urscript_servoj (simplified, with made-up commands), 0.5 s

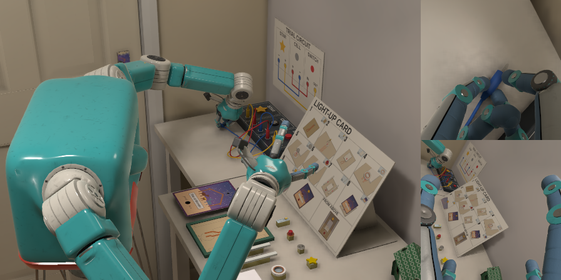R joints 36 46 8 118 106 -66 78, 438 -194 432, 32 94 -11, 94 -33 -12, 126, tips 0 -73 123, 72 0 123, 0 72 123, -72 0 123. L joints 26 71 -35 66 51 -90 -60, 355 713 25, -28 44 -85, -45 73 52, 0, tips 0 25 123, 10 0 127, 0 17 79, -9 0 126. Torso joints 458. Base. Camera 290 -1390 1159, 1 87 -50, 100 -2 -2
right: servoj([0.6333, 0.8085, 0.1336, 2.0587, 1.8439, -1.1455, 1.3564])
right: rq_move(0)
right: set_thumb([0.000, -0.073, 0.123])
right: set_index([0.072, 0.000, 0.123])
right: set_middle([0.000, 0.072, 0.123])
right: set_ring([-0.072, 0.000, 0.123])
left: servoj([0.4620, 1.2410, -0.6127, 1.1534, 0.8954, -1.5700, -1.0485])
left: rq_move(255)
left: set_thumb([0.000, 0.025, 0.123])
left: set_index([0.010, 0.000, 0.127])
left: set_middle([0.000, 0.017, 0.079])
left: set_ring([-0.009, 0.000, 0.126])
set_torso([0.458])
set_base([0.000, 0.000, 0.0000])

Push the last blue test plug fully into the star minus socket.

left: servoj([0.4433, 1.2627, -0.6012, 1.1879, 0.9085, -1.5785, -1.0382])
left: set_index([0.000, 0.000, 0.122])
left: set_middle([0.000, 0.017, 0.080])
left: set_ring([0.003, 0.000, 0.120])
